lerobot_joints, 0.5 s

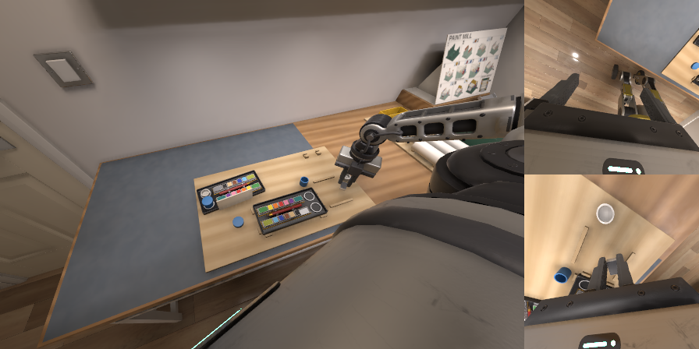R joints 66 103 -101 114 -100 57 -104, 244 -480 67, 0 0 -100, -89 -46 0, 18. L joints 103 79 -79 130 -72 107 -126, 300 300 321, 0 0 -100, 0 -100 0, 110. Torso joints 466. Base. Head -34 50. Camera 104 -44 534, 53 -36 -77, -56 -83 0
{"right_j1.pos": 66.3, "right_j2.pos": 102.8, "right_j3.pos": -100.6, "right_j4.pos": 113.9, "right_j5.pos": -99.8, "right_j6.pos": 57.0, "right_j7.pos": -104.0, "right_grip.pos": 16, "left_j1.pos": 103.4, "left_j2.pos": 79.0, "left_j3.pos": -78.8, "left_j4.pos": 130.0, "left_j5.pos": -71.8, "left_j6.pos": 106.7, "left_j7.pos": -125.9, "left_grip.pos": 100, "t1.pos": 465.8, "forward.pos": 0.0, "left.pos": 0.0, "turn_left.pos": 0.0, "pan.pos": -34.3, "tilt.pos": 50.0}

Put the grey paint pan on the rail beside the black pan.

{"right_j1.pos": 63.9, "right_j2.pos": 94.9, "right_j3.pos": -100.5, "right_j4.pos": 126.8, "right_j5.pos": -111.8, "right_j6.pos": 60.3, "right_j7.pos": -57.8, "right_grip.pos": 0, "left_j1.pos": 103.5, "left_j2.pos": 78.9, "left_j3.pos": -78.8, "left_j4.pos": 130.0, "left_j5.pos": -71.8, "left_j6.pos": 106.7, "left_j7.pos": -125.9, "left_grip.pos": 100, "t1.pos": 465.8, "forward.pos": -0.1, "left.pos": 0.0, "turn_left.pos": 0.0, "pan.pos": -34.2, "tilt.pos": 50.0}
